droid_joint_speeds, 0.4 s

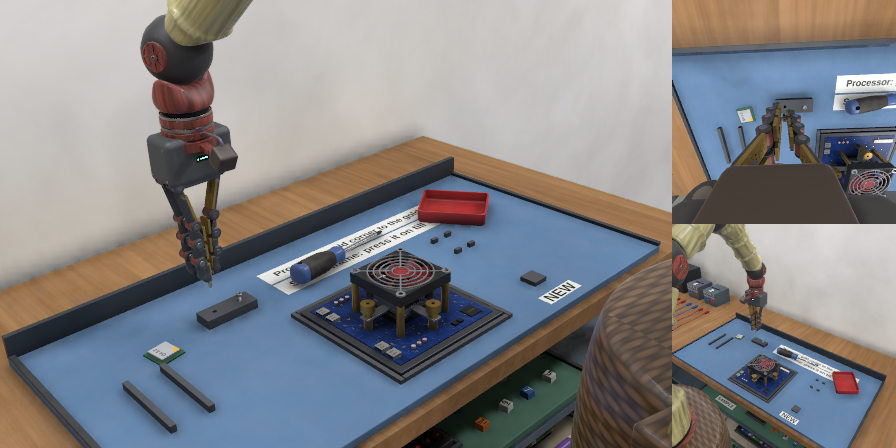R joints -31 34 26 74 0 45 18, 604 347 101, 0 0 -100, 22 -98 0, 8. Torso joints 253. Camera -304 622 596, 80 -41 -43, -48 -88 -4

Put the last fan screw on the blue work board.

[0.00, 0.09, 0.04, -0.03, 0.00, -0.09, 0.00, 1.00, 0.000]
